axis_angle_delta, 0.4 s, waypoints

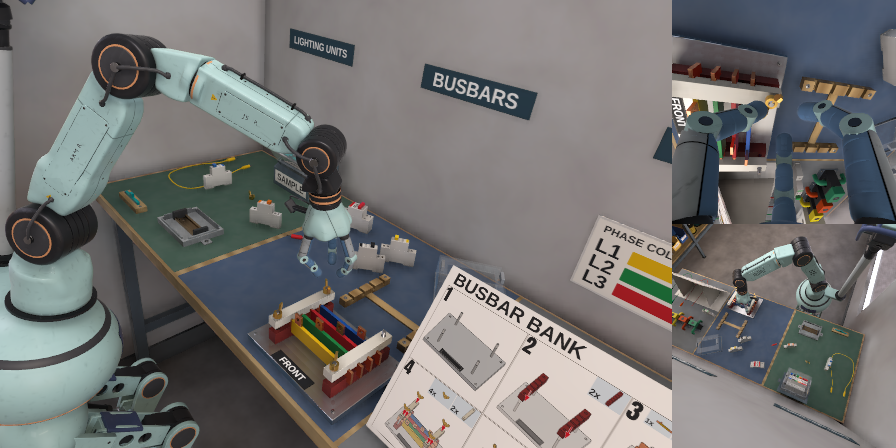R 356 -393 128, 15 -5 -99, 94 -30 16, 34, tips 0 -27 147, 21 12 147, -21 12 147. Base. Camera -172 -923 654, 61 61 -50, 74 -66 9

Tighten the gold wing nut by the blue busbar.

position: 0.3 0.2 -1.3; rotation: -0.24 0.05 0.97 0.4; gripper: 0.8; thumb: 0.0 0.9 -0.3; index: -1.0 -0.6 -0.4; middle: 1.0 -0.6 -0.4
base: 0.0 0.0 0.0
